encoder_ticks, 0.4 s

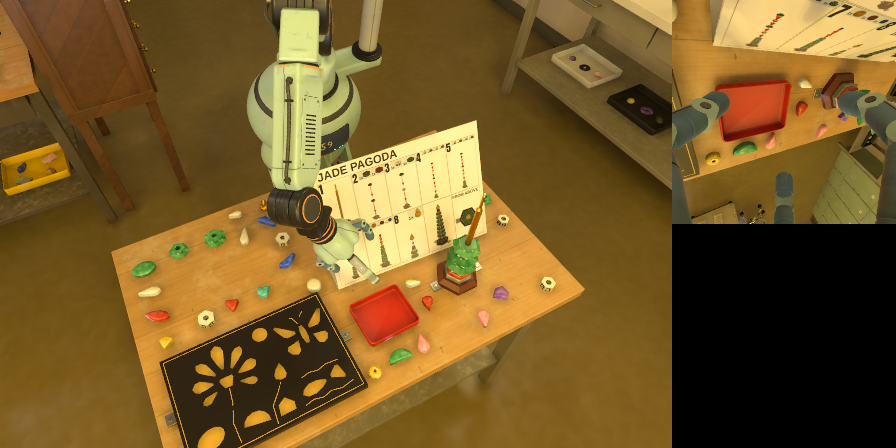R joints 27 39 90 38 59 -118, 502 -135 162, 10 47 -88, 38 80 47, 100, tips 0 -58 146, 50 29 147, -50 29 146. Torso joints 270. Base. Camera 991 -418 1029, -55 26 -79, 44 90 -2
2355,2495,3067,2475,2715,709,100,0,-58,146,50,29,147,-50,29,146,270,0,0,2048

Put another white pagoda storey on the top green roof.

2505,2535,3052,2497,2750,753,100,0,-57,146,50,29,147,-50,29,147,270,0,0,2048
